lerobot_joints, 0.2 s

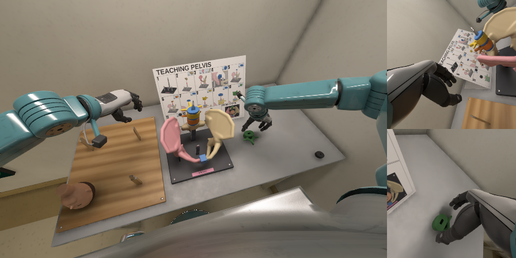R joints 86 58 -109 106 59 -89 150, 429 -381 50, 1 14 -99, -6 -99 -14, 79, tips 15 0 124, 24 94 125, 6 94 125. L joints 67 49 -65 125 42 -56 29, 499 100 220, 31 -11 -95, -66 69 -29, 32, tips 15 -23 125, 23 -70 126, 7 -70 125. Torso joints 295. Base. Head -15 55. Camera 143 -19 577, 55 -15 -82, -26 -97 0
{"right_j1.pos": 86.4, "right_j2.pos": 58.1, "right_j3.pos": -109.3, "right_j4.pos": 105.9, "right_j5.pos": 59.2, "right_j6.pos": -88.8, "right_j7.pos": 149.7, "right_grip.pos": 82, "right_thumb_x.pos": 14.9, "right_thumb_y.pos": -0.2, "right_thumb_z.pos": 124.4, "right_index_x.pos": 23.9, "right_index_y.pos": 93.9, "right_index_z.pos": 125.5, "right_middle_x.pos": 6.2, "right_middle_y.pos": 93.8, "right_middle_z.pos": 125.3, "left_j1.pos": 66.6, "left_j2.pos": 49.2, "left_j3.pos": -65.2, "left_j4.pos": 125.0, "left_j5.pos": 42.2, "left_j6.pos": -55.7, "left_j7.pos": 28.9, "left_grip.pos": 33, "left_thumb_x.pos": 14.8, "left_thumb_y.pos": -23.4, "left_thumb_z.pos": 124.6, "left_index_x.pos": 23.5, "left_index_y.pos": -70.4, "left_index_z.pos": 125.8, "left_middle_x.pos": 6.5, "left_middle_y.pos": -70.0, "left_middle_z.pos": 125.2, "t1.pos": 294.7, "forward.pos": 0.0, "left.pos": 0.0, "turn_left.pos": 0.0, "pan.pos": -14.9, "tilt.pos": 55.1}

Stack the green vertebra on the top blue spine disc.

{"right_j1.pos": 85.3, "right_j2.pos": 57.6, "right_j3.pos": -109.5, "right_j4.pos": 105.2, "right_j5.pos": 58.4, "right_j6.pos": -87.9, "right_j7.pos": 149.9, "right_grip.pos": 70, "right_thumb_x.pos": 14.9, "right_thumb_y.pos": 7.8, "right_thumb_z.pos": 124.4, "right_index_x.pos": 23.9, "right_index_y.pos": 85.9, "right_index_z.pos": 125.5, "right_middle_x.pos": 6.2, "right_middle_y.pos": 85.3, "right_middle_z.pos": 125.3, "left_j1.pos": 66.6, "left_j2.pos": 49.2, "left_j3.pos": -65.2, "left_j4.pos": 125.0, "left_j5.pos": 42.2, "left_j6.pos": -55.7, "left_j7.pos": 28.9, "left_grip.pos": 33, "left_thumb_x.pos": 14.9, "left_thumb_y.pos": -23.2, "left_thumb_z.pos": 124.6, "left_index_x.pos": 23.5, "left_index_y.pos": -70.4, "left_index_z.pos": 125.8, "left_middle_x.pos": 6.5, "left_middle_y.pos": -70.7, "left_middle_z.pos": 125.5, "t1.pos": 294.7, "forward.pos": -0.1, "left.pos": 0.1, "turn_left.pos": 0.0, "pan.pos": -14.9, "tilt.pos": 55.1}
